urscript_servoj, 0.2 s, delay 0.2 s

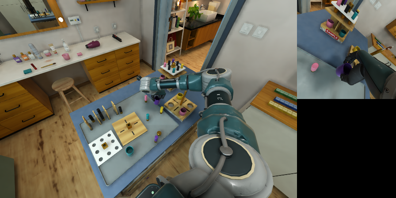R joints 68 65 -92 94 47 -90 129, 521 -441 111, 1 0 -100, -3 -100 0, 36, tips 15 22 124, 24 72 125, 6 74 125, -10 41 57, -22 42 51. Torso joints 857. Base. Head -39 48. Camera 158 -56 716, 50 -42 -76, -63 -78 2
servoj([1.1948, 1.1415, -1.6123, 1.6356, 0.8279, -1.5634, 2.2571])
rq_move(160)
set_thumb([0.015, 0.022, 0.124])
set_index([0.024, 0.072, 0.125])
set_middle([0.006, 0.074, 0.125])
set_ring([-0.010, 0.041, 0.057])
set_little([-0.022, 0.042, 0.051])
set_torso([0.857])
set_base([0.000, 0.000, 0.0000])
set_head([-0.6832, 0.8367])

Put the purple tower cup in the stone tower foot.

servoj([1.1684, 1.3591, -1.6499, 1.7094, 0.8069, -1.4192, 2.1858])
rq_move(200)
set_thumb([0.016, 0.037, 0.121])
set_index([0.023, 0.066, 0.124])
set_middle([0.006, 0.067, 0.123])
set_ring([-0.011, 0.043, 0.055])
set_little([-0.021, 0.042, 0.051])
set_torso([0.858])
